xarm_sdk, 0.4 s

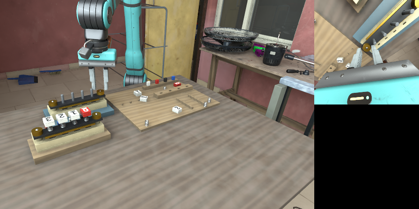R 434 -547 94, 0 0 -100, -73 -68 0, 29. Camera 1017 -971 402, -55 69 -47, 77 64 5
arm.set_servo_cartesian([433.7, -546.9, 94.2, 179.8, 0.2, -46.8])
arm.set_gripper_position(222)

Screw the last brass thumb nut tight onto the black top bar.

arm.set_servo_cartesian([433.6, -547.9, 106.5, 179.9, 0.2, -21.2])
